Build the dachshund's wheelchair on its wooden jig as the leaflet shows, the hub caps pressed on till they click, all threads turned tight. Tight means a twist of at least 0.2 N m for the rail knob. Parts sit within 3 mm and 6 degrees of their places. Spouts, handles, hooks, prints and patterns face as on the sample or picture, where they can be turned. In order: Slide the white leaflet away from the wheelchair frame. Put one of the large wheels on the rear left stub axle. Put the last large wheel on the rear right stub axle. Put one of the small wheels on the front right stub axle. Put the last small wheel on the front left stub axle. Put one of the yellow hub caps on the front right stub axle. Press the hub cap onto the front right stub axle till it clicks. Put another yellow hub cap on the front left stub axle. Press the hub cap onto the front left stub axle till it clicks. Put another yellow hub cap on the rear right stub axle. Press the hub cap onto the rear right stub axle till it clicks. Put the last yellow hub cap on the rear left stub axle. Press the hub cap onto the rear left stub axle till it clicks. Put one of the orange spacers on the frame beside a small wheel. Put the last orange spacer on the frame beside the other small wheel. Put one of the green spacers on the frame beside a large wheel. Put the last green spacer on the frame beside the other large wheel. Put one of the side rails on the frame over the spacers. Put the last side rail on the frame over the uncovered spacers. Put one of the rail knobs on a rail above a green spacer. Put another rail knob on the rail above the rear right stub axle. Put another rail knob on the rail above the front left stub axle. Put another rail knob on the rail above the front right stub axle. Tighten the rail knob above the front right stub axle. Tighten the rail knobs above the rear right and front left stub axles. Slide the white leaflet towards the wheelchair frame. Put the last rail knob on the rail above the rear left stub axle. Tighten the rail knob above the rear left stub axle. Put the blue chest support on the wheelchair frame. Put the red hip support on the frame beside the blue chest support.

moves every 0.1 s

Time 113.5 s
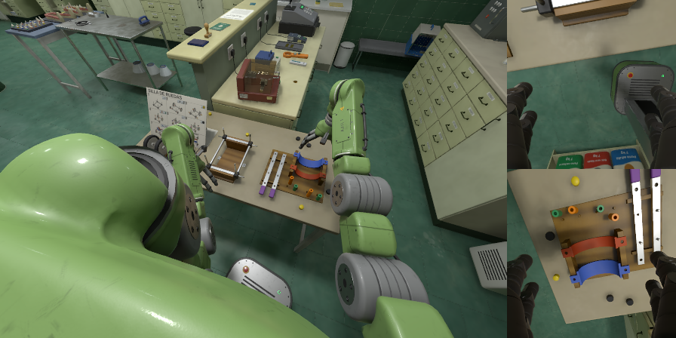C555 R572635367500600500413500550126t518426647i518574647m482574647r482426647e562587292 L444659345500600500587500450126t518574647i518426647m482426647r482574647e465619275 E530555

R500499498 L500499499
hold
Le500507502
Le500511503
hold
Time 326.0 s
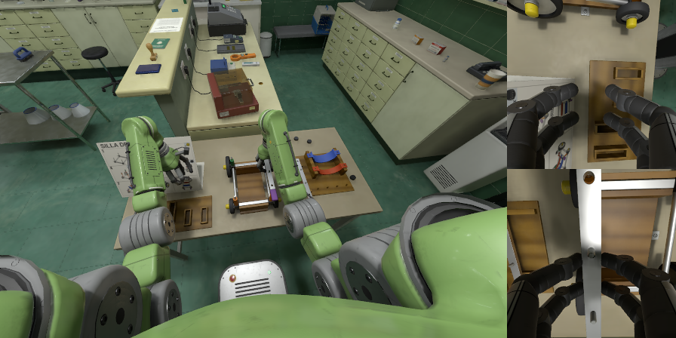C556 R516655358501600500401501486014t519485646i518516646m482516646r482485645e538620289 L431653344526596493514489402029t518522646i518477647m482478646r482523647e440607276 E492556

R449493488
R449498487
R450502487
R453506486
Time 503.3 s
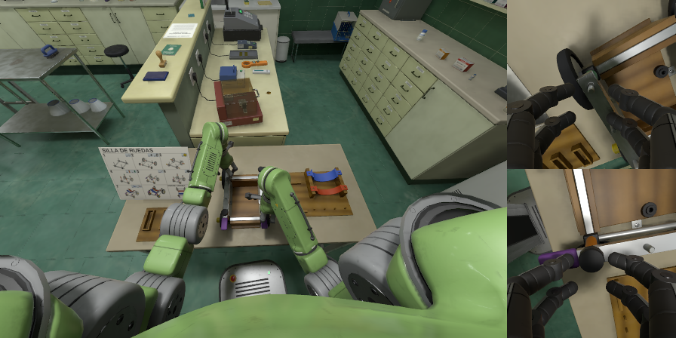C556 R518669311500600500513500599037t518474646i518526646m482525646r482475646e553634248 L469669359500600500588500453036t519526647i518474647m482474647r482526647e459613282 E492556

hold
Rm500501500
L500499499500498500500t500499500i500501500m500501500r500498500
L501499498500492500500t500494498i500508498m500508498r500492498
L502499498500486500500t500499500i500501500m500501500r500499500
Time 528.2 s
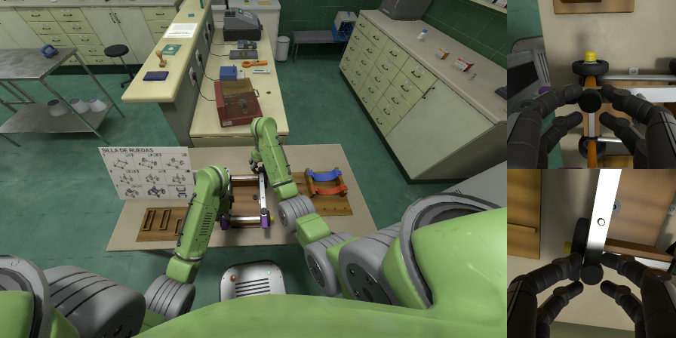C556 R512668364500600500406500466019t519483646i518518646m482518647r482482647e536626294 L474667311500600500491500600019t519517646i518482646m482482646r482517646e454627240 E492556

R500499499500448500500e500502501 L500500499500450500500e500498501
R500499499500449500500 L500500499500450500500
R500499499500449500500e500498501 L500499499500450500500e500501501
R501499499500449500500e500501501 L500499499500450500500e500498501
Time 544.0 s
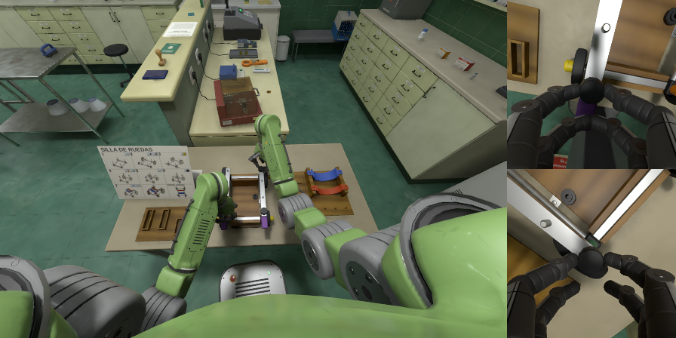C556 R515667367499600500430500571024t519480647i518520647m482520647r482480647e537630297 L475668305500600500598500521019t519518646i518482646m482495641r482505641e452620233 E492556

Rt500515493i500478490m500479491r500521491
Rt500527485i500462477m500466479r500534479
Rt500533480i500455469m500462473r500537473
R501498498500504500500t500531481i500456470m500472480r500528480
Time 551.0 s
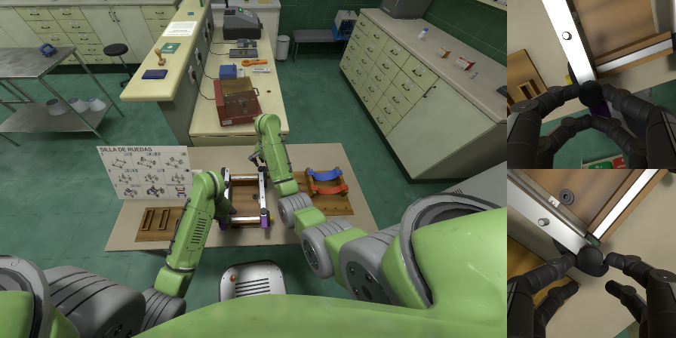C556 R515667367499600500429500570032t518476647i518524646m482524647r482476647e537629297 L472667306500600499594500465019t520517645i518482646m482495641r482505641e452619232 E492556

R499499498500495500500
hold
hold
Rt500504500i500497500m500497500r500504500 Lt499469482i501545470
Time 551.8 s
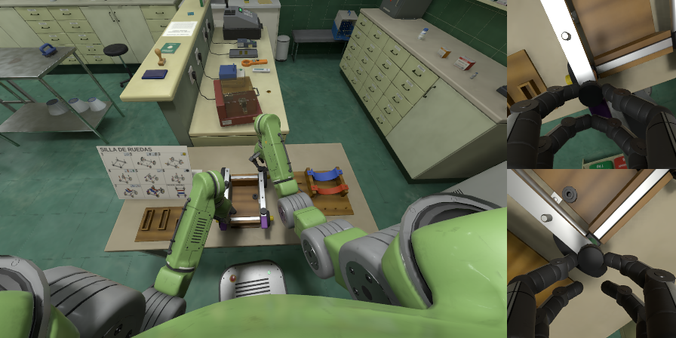C556 R515667367499600499426500567024t518480646i518520646m482517645r482484645e536629297 L472667306500600499594499465019t520516645i518482646m482495641r482505641e452619232 E492556

Rt500534481i500456472m500458473r500542472 Li501545470
R499498497500502500500i500457472m500469478r500530478 Li501545469
R499498496500508500500t500535481i500456471m500469479r500531479 Li502545469
R500497495500515500500t500534481r500530479e501496498 Li502545469e500500500
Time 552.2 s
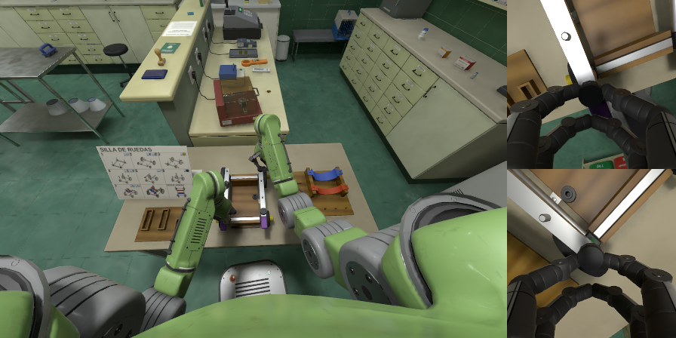C556 R515668367500600499430500571018t518483645i518517645m482505641r482496640e536629297 L472667306500600499594500465019t520516645i518482646m482495641r482505641e452619232 E492556

R499497494500518500500 Li502545470
R499498494500519500500i500456471 Lt498469483i502546469
R498497494500519500500 Li502546469
R497497494500519501500 Li502546469
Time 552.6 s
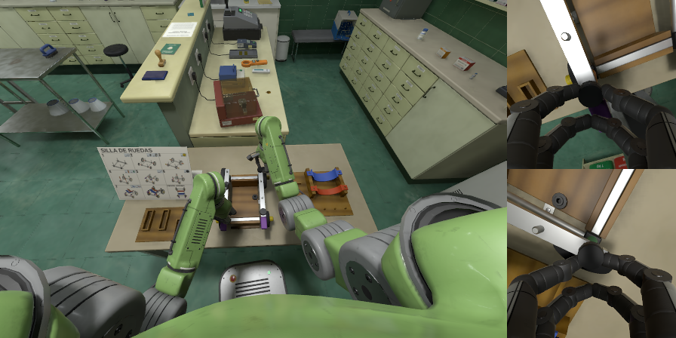C556 R516669366500600499451501587017t516484645i518517645m482505641r482495641e537630295 L472669306500600499594500465019t519516645i518481646m482495641r482505641e451620232 E492556

R497497494501519501500t503531482 L499497496i502546469
R496497494500518500500 Li502546469
R498498497500500500500 L498499497i502546469
Ri500463474 Lt500471484i502546469
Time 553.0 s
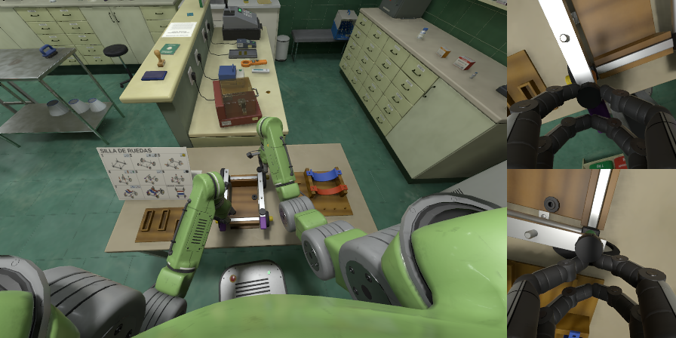C556 R518669366501600500466500594000t518492642i518507642m482505641r482495641e537631294 L471669306500600499594500465018t518515645i518481646m482495641r482505641e450620232 E492556

Rt501525485i500465475m500467477r500533477 Li502547468
Ri500468478 Li502547468
Li502547468
Ri500467477m500466476r500534476 Li502547468
R498498497500500500500 L498499498i502547468
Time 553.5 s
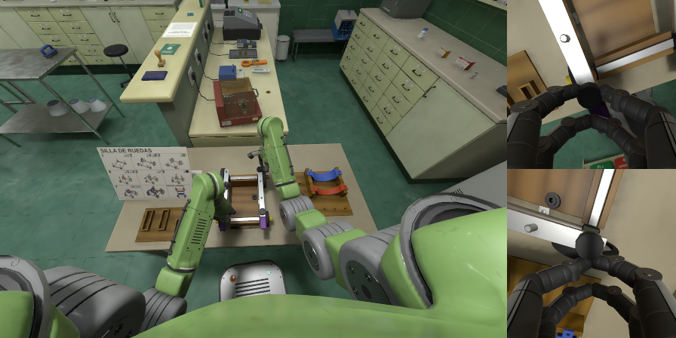C556 R518669366501600501464500593000t518495641i518505642m482505642r482496642e537631295 L471669306500600500594500465018t519515645i518481646m482495641r482505641e451620232 E492556

Rt501521488i500469479m500468478r500532478 Li502547468
Rm500468477r500532477 L498499497i502546468
Rt500521487i500468478m500467477 Lt499470483i502546468
Rt500522486r500533476 Li502545468
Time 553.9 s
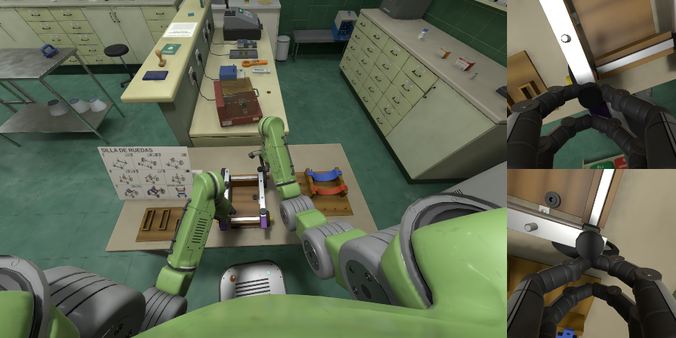C556 R519669367501600501464500593000t518496642i518505642m482505642r482496642e538631295 L472669306500600500594500465017t519515645i518482646m482495641r482505641e451620233 E492556

R499498498500500500500 L499499498500500500500i502546468
Ri500468477 Lm500529479
Rt501521486m500468476r500532476 Lm500528479r500471479
Rt501520485i500469477m500469476r500531476 Lr500472479
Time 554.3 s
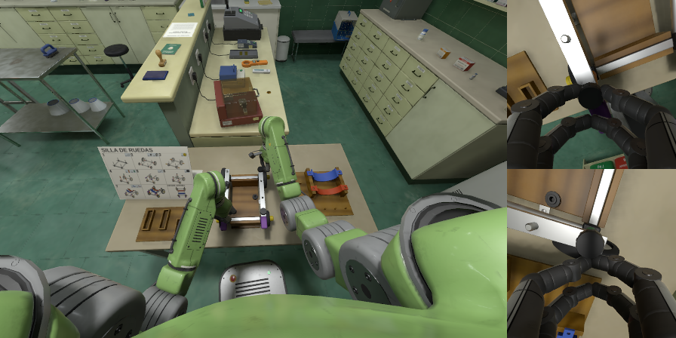C556 R520669367501600501465500594000t518496642i518505642m482505642r482496642e538631296 L472669307500600499593500464017t519515645i518482646m482495641r482505641e452620233 E492556

R499499498i500470477 L499499498m500527479
Rt500519486m500470477r500530477 Lm500526479r500473479
Rt500518486i500471478m500471477r500529477 Lr500474479
Ri500472479m500472477r500528477 Lm500525480r500475479
Rt500516487i500474480m500473478r500527478 Lt499477488i500537478m500518486r500482486
R494497497t500507493i500485489m500484488r500516488 L499499497t500492497i500514495m500502497r500497497
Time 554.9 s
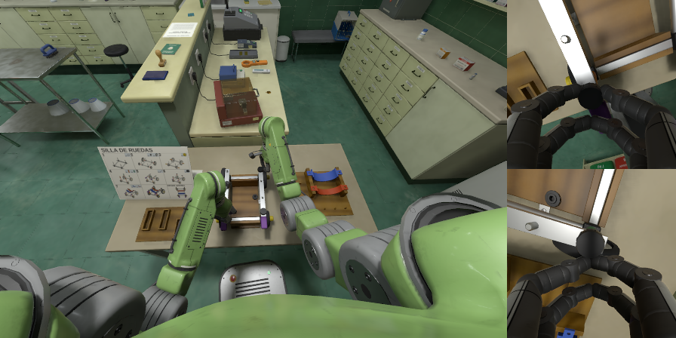C556 R520669367501600501465500594000t518495641i518504641m482505641r482496641e538631296 L472669307500600499593500464017t518516645i518482646m482495639r482505639e452620233 E492556

R490496495500499501500t500488502i500509502m500508501r500491501 L498499496t500501500i500500501m500493501r500507501
R490496495t501474505i500528507m500526506r500473506 Lt500501500i500499500m500492502r500508502
Rt501474506i500531508m500528507r500471507 L499499497t500502500i500500499m500493502r500508502
Rt500484503i500530506m500520504r500480504 Lt500502500i500500499r500504501
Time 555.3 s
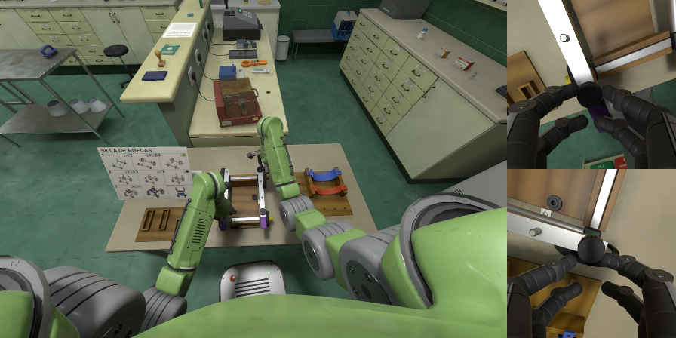C556 R517669366500600500464500593036t518472645i518524647m482524646r482476645e537631295 L471668306500600500594500465024t519518646i518478647m482488640r482512640e451620233 E492556

Rt500497501i500510501m500507501r500493501 Lt500506500i500497499m500493502r500507502
Rt500502500i500499499m500499500r500500501 Lt500508500i500494499m500489504r500511504
Rt500503500i500494499r500502500 Lt500508501i500495500m500488505r500512505
Rr500503500 Lt500503501i500498501m500491504r500509504
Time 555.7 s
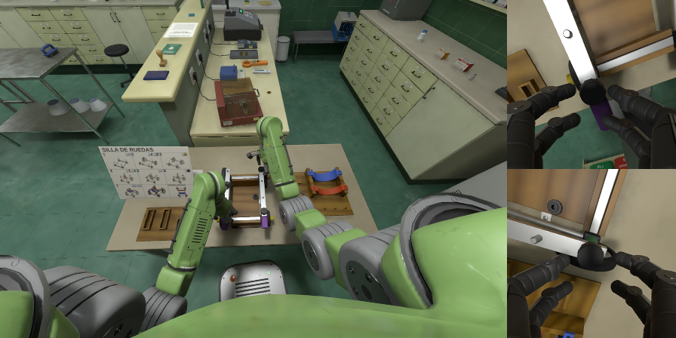C556 R517669366501600500464500593047t518470646i518532647m482530647r482469647e538631296 L472669306500600500594499465037t519526646i518474646m482478644r482522644e452620234 E492556

Rt500502501i500496500m500498500
Ri500497500m500498500r500502500 Lm500498501
Rt500502500 Lt500499500r500501501
Rr500502500
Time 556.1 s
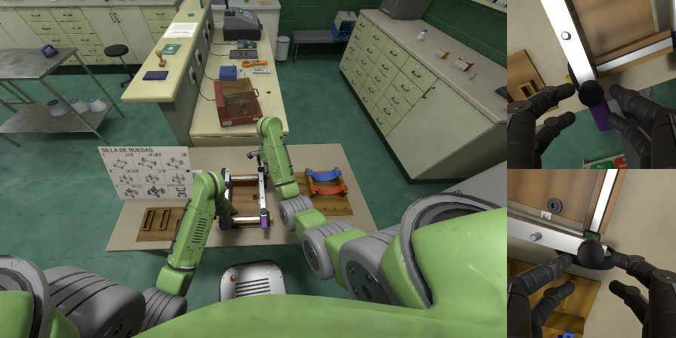C556 R517669366500600500464500593040t518472647i518528647m482528646r482472647e538631296 L472669306500600500594500465037t519527647i518474647m482473646r482527646e452620233 E492556

Rt500501500m500499500
Rm500499500
Rt500501500i500499499 Lr500499500
Rt500501500m500499500r500501500 Lm500501501
Ri500499500m500499500 Lr500499500
Rt500502500i500497500m500498500r500503500 Lm500501500r500499500
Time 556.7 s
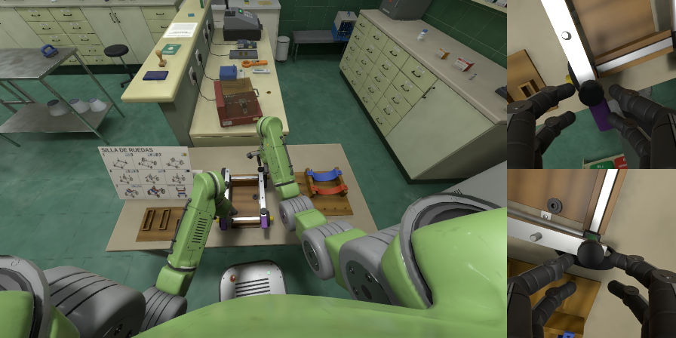C556 R517669366500600500464500593037t518474646i518527647m482527646r482474647e538631296 L472668306500600499594500465036t519526647i518474647m482474647r482527647e452620233 E492556

R498499498t500504499i500494499m500494499r500506499
R496498497t500513496i500481494m500481494r500519494 Lr500499500
R495498497t500502499i500497499m500497499r500504499
R496499497t500497502i500504502m500504502r500495502
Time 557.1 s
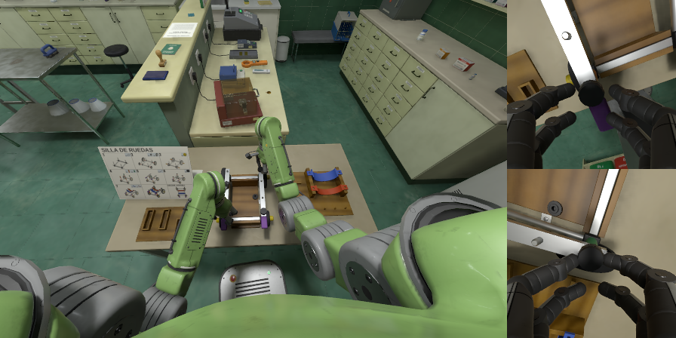C556 R516668366501600500464500593026t518479645i518520645m482517644r482484644e537631296 L472668306500600499594500465036t519526647i518474647m482474646r482526647e452620233 E492556

Rt500495502i500506502r500490503
hold
Rt500501500i500499500m500499500r500501500
Rt500508500i500492500m500492500r500508500
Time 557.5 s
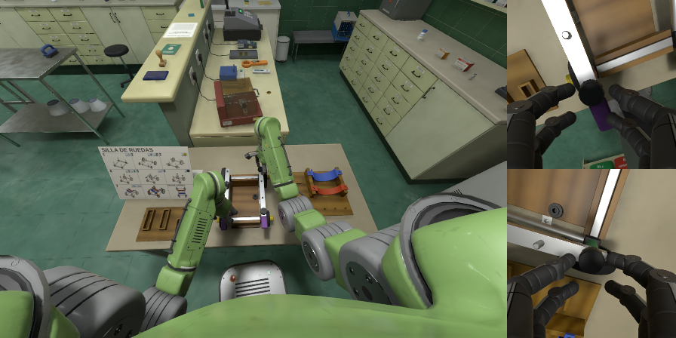C556 R516668365500600500464500593032t518476647i518524647m482523647r482477646e537631296 L472668306500600500594500465036t519526647i518474647m482474646r482526647e452620234 E492556

Ri500492499m500494499r500507499
Rt500512496i500482494m500482494r500517494 Lr500501500
Rt500523489i500466483m500468483r500531484
Rt500533480i500454469m500458471r500541472
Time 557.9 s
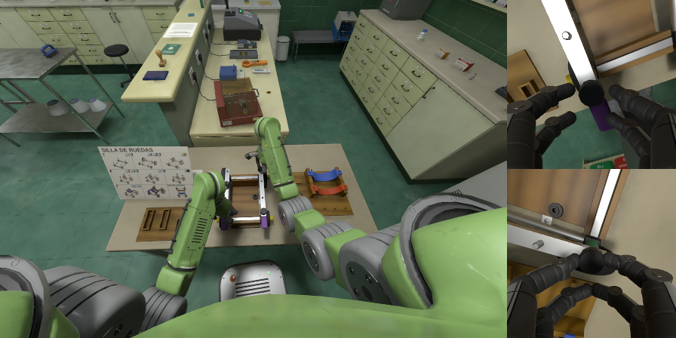C556 R516669365500600500464500593020t518482646i518518646m482505641r482495641e537631295 L472668306500600499594500465036t519526647i518474647m482474646r482526646e452620233 E492556

Rm500469477r500530478
R501498498500506500500t500534480i500453468m500468477r500532478
R501498497500514500500t500533481i500453469
R501498497500518500500
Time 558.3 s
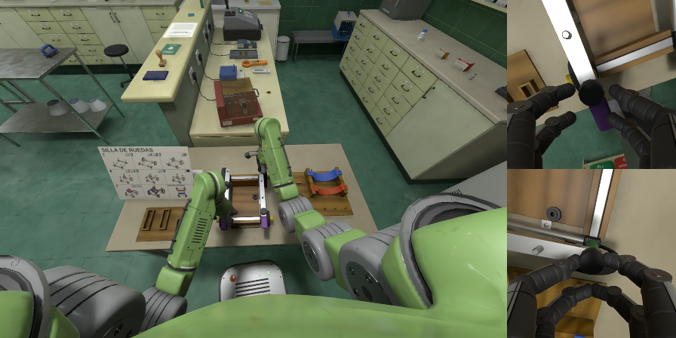C556 R516669365501600500476500597019t517483646i518518646m482505641r482495641e537632295 L472668306500600500594500465036t519526647i518474647m482474646r482526646e452620233 E492556

R501498497500519500500
R500498497501515500500
R500498498501510501500
R500499499500499500500
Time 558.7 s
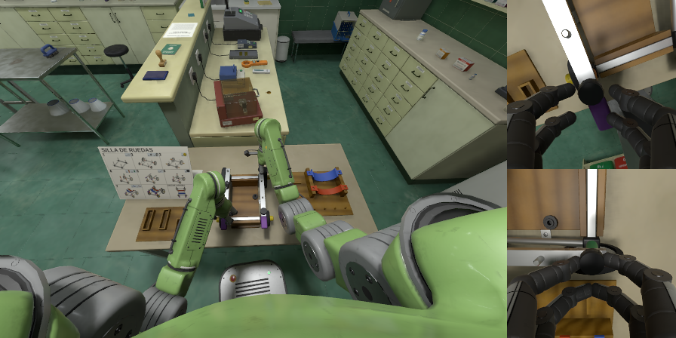C556 R516669364500600501492499600020t515483645i518518646m482505641r482495641e537632294 L472669306500600500594500465036t519526647i518474647m482474646r482526646e452620233 E492556

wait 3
Rt503533481i499453469
Rt503529485i499458475m500472481r500527482
Rt501513495i499480493m500487494r500513494
Rt499500500i500500501m500500501r500500501
Rt500499500i500501500m500501500r500499500
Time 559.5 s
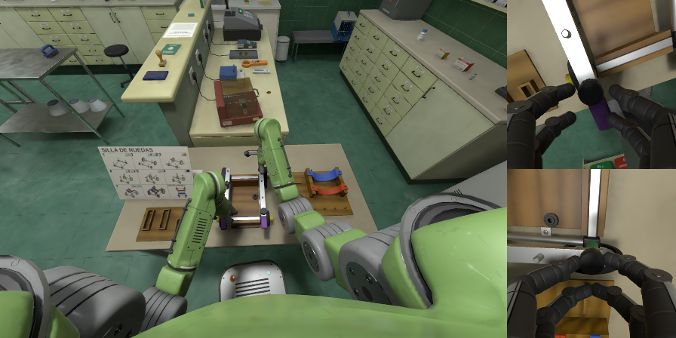C556 R516669364501600501489499599022t516482646i518519647m482506642r482494642e537632295 L472669306500600500594500465036t519526647i518474647m482474646r482526646e452620233 E492556

Rt500499499i500501499m500501499r500499499
Rt500499499i500501499m500501499r500499499
Rt500496500i500503500m500504500r500496500
Rt501492501i500507500m500513503r500486503
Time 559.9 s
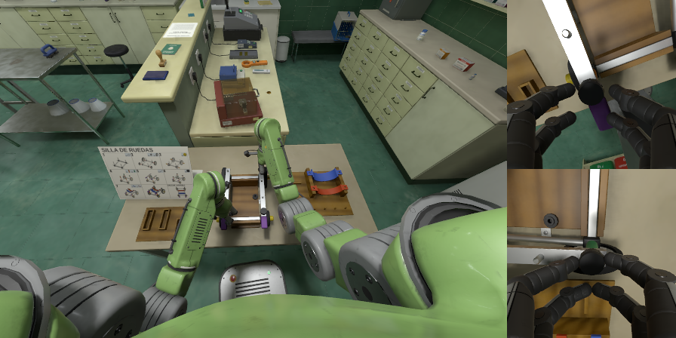C556 R516669364501600501490499599027t515479646i518522646m482508642r482492642e537632295 L472669306500600500594500465036t519526647i518474647m482474646r482527646e452620233 E492556

Rt502493501i500506500m500515504r500485504
Rt502497500i500503500m500513503r500487503
Rm500508502r500492502
Rt501501500i500499500
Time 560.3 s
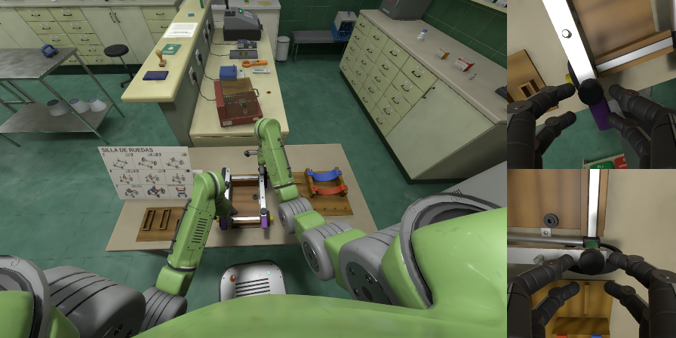C556 R516669364501600501490499599038t517473646i518527647m482523646r482477646e537632295 L472669306500600500594500465036t519526647i518474647m482474646r482527646e452620233 E492556

Rm500503501r500497501
hold
hold
L501499499500497500500t500499500i500502500m500501500r500499500
L501499498500491500500t500493498i500511497m500510497r500490497
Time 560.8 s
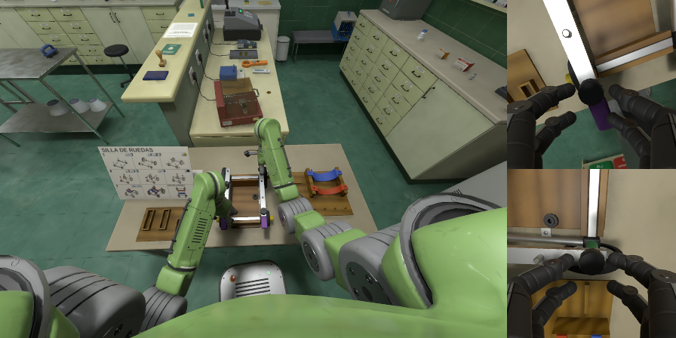C556 R516669364501600501490499599037t518474646i518526647m482526647r482474647e537632295 L472668306500600499594500466036t519526647i518474647m482474646r482526646e452620234 E492556

L502499498500486500500t500485495i500521492m500521493r500479493
L503499499500483500500t500500501i500499500m500499500r500500501
L503499499500483500500i500495502m500492503r500507503
L503499498500483500500t500505502i500493502m500489504
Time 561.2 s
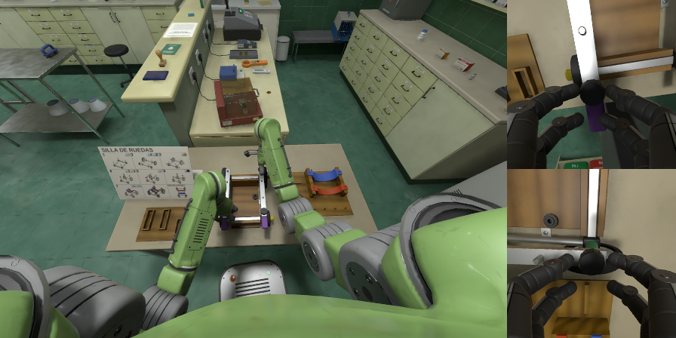C556 R516669364501600501490499599037t518474646i518526647m482526647r482474647e537632294 L473668306500600499599499489029t519523647i518478646m482481645r482520646e452621234 E492556

L503499498500483500500t500502500i500496501
L502499499500484500500i500499500
L502499499500484500500t500499500i500501500
L503500499500483500500t500499500
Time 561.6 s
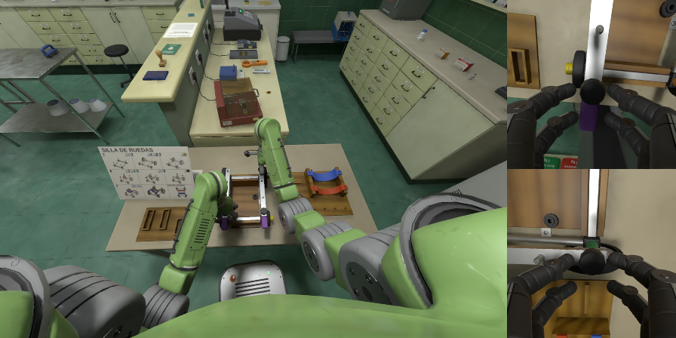C556 R516669364501600501490499599037t518474646i518526647m482526647r482474647e537632295 L474668306501600499599499515034t519525647i518475647m482476647r482524647e452623234 E492556

L503499500500483500500
L502499500500483500500
L502499499500483500500
L503499500500484500500
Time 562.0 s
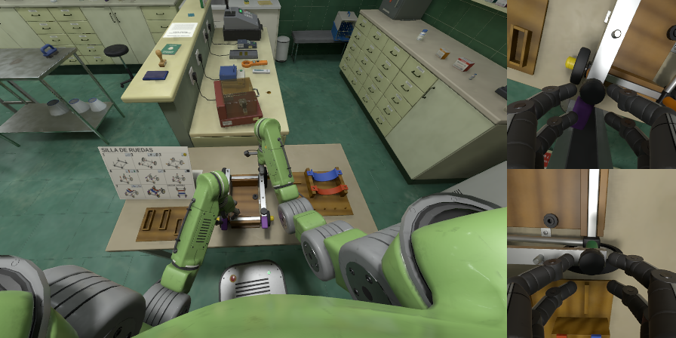C556 R516669364501600501490499599037t518474646i518526647m482526647r482474647e537632294 L475668306501600500592499540032t519524647i518476647m482476647r482524647e452624235 E492556

L503499500500487500500
L501500499500493500500
hold
L500500499
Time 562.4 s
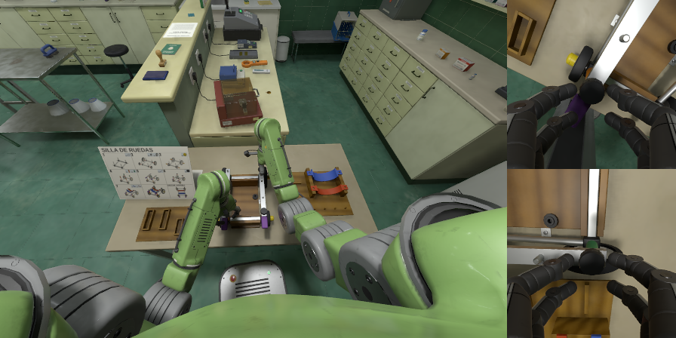C556 R516669364501600501490499599037t518474646i518526647m482526647r482474647e537632295 L476668307501600500586499551032t519524647i518476647m482476647r482524647e453625236 E492556

Lt500498500i500502500m500502500r500498500
Lt500492500i500508500m500507500r500492500
Li500507499r500493499
Lt500488496i500517494m500517494r500483494
Lt500477488i500533482m500531483r500469483
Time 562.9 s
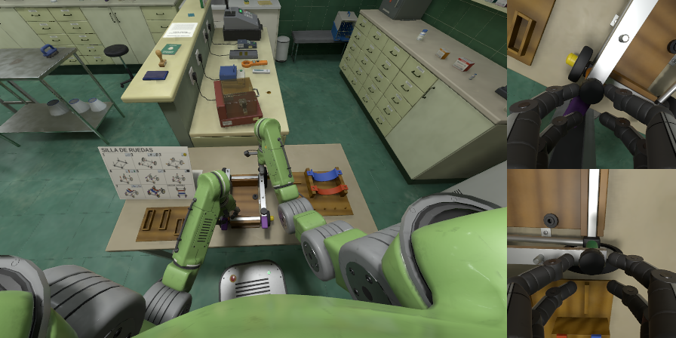C556 R516669364501600501490499599037t518474646i518526647m482526647r482474647e537632294 L476668307501600500586499551024t519520647i518480647m482485646r482515645e453625236 E492556

Lt500466480i500546469m500540472r500460472
Lt500468481i500545470m500529479r500470479
L499498498501506500500t499466481i500546470m500530480r500470480
L499497497501513500500
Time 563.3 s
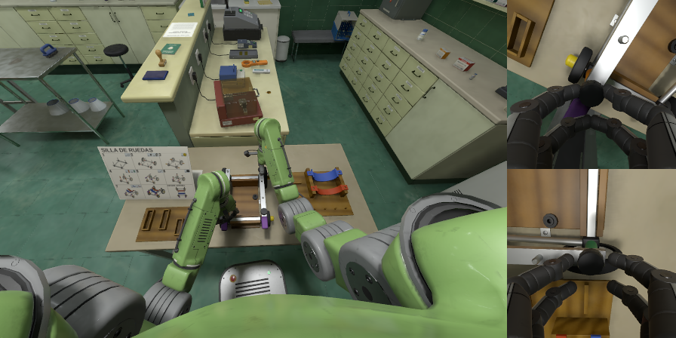C556 R516669364501600501490500599037t518474646i518526647m482526647r482474647e537632294 L476669306501600500588499548019t519517646i518482645m482495640r482505640e453625235 E492556

L498497497500517501500
L497498496500519501500
L497498496501519500500
L498498495500519500500
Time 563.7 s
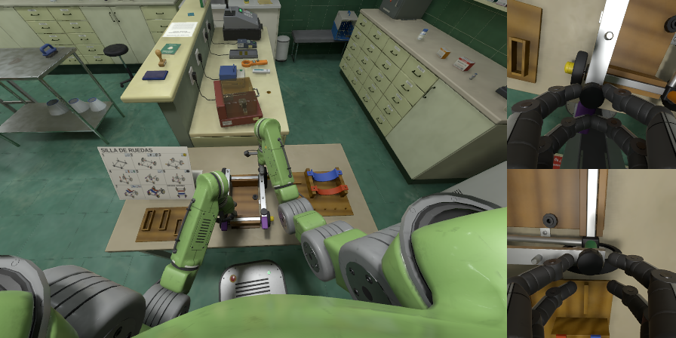C556 R516669364501600500490500599037t518474646i518526647m482526647r482474647e537632293 L474668306500600500597500523018t519517646i518483645m482495641r482505641e452624234 E492556

L498498495500519500500
L498498494500519500500
L501499496500493500500
hold
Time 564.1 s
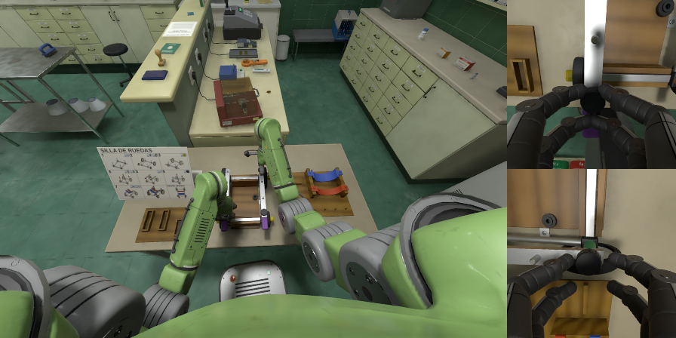C556 R516669363501600500490500599037t518473646i518526647m482526647r482474647e537632292 L474669307500600500599500511007t520512644i518489644m482495641r482505641e452623233 E492556

hold
Lt499474484i500535474m500530479r500470479
Rt501500501
hold
L500499497500500500500
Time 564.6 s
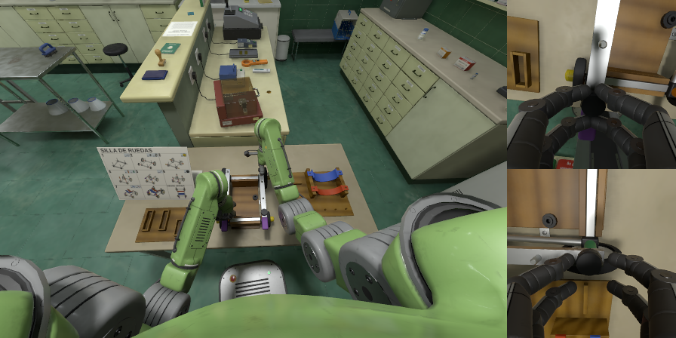C556 R516669363501600500490500599036t519474647i518526647m482526647r482474647e537632292 L474669307500600500599500516003t520510644i518492643m482495641r482505641e453623233 E492556

hold
Lt498478486i500534475m500533477r500467477
Lt498481488i500533476
Lt498483490r500466476
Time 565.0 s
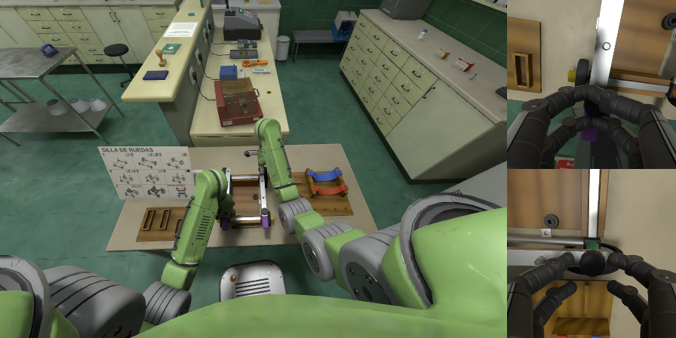C556 R516669364501600501490500599036t519474647i518526647m482526647r482474647e538632294 L473668309500600501599500516000t520500639i518494643m482496641r482505642e453623236 E492556

Rt499500499 L503500495i500536473m500533476r500465475
L501499499500500500500r500466475
Lt499485489m500533475
Li500535472
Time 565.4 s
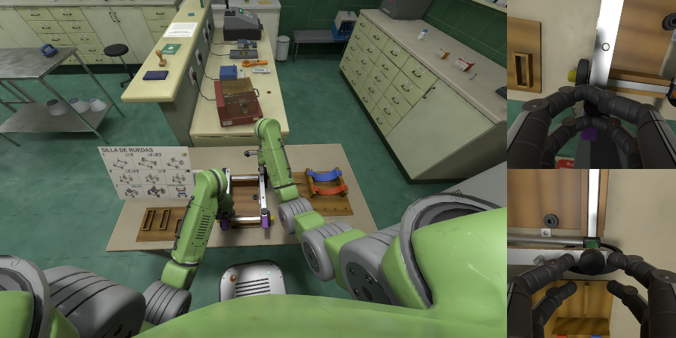C556 R516669364501600501490500599036t518474646i518526647m482526647r482474647e537632294 L473669309499600501599500516000t519498639i518494644m482496642r482505642e453623236 E492556

Lt499486489m500532475r500467475
L500500499t499487490i500534472m500531475r500468475
Lt499488490r500469475
L501499499t499489490i500534472m500530475
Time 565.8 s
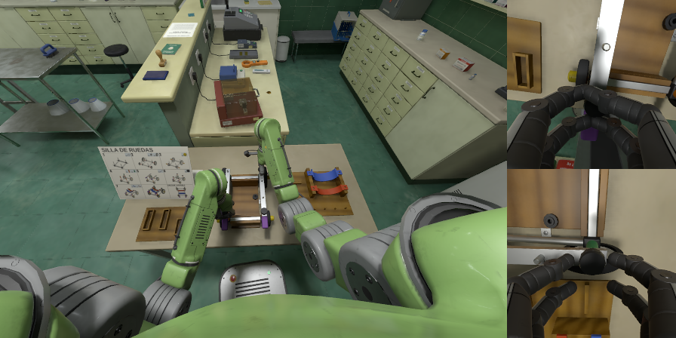C556 R516669364501600501490499599036t518474646i518526647m482526647r482474647e537632294 L473669309500600501599500516000t520498637i518493644m482496641r482505642e453623237 E492556

Li500533473m500529476r500470475
Lt499490491m500528476r500471476
L503499496t499494493i500528478m500523481r500475480
L505498492t499509501i500508494m500504495r500495495
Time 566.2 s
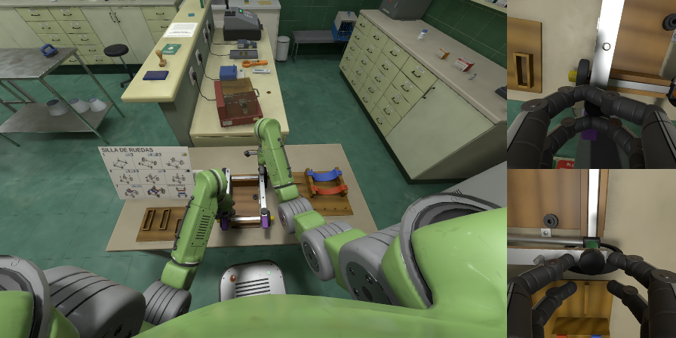C556 R516669364501600501490500599036t518474646i518526647m482526647r482474647e538632294 L473668309499600501599501516000t519501635i518494643m482495640r482505640e453623236 E492556

L506498490499500499500t500526507i500482504m500480505r500520505
L506499490t500532509i500472507m500471507r500529507
Lt500534511m500475507r500525507
Lt499523507i500487503m500487503r500512503
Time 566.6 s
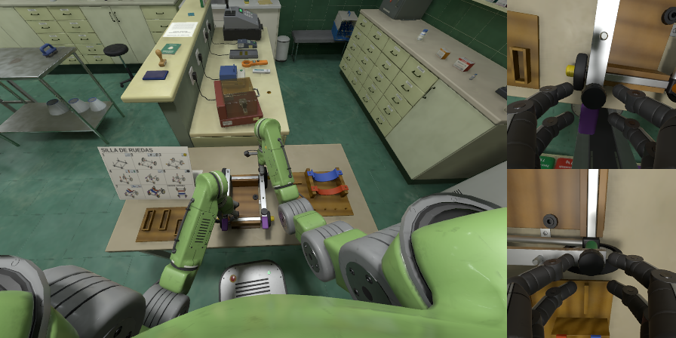C556 R516669364501600501490499599037t518474646i518526647m482526647r482474647e537632294 L474668306500600500599500516048t520533645i518469649m482470646r482530646e452623234 E492556

Lt499503502i500497500m500498501r500502501
Lt499495500i500502499m500501500r500499500
Lt499493500m500502500r500498500
Lt500495500i500502499m500502500r500498500
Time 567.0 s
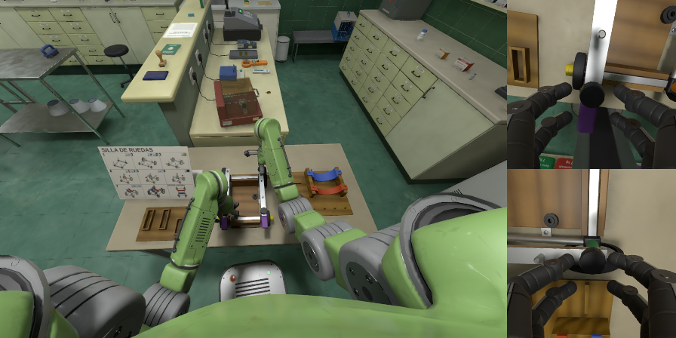C556 R516669364501600501490500599037t518474646i518526647m482526647r482474647e537632295 L474668307500600500599500516045t518531646i518470648m482470647r482530647e452623235 E492556

Lt500497500i500502499m500502500r500498500
Lt500498500i500502499m500502500r500498500
Lt500498500m500502500
L500499498i500503500m500503500r500497500
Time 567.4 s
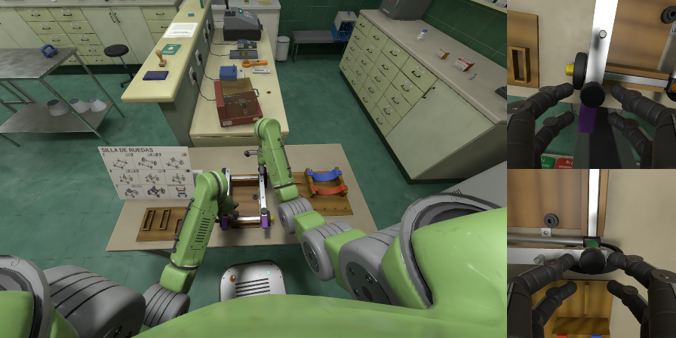C556 R516669364501600501490499599037t518474646i518526647m482526647r482474647e537632295 L474668307500600500599500516040t518528646i518472647m482472647r482528647e452623235 E492556

L501499496t500498501i500503500m500503500r500497500
L501499495t500498501
Lt500499500i500506498m500504499r500496499
L500500498t500491498i500516495m500515496r500484496
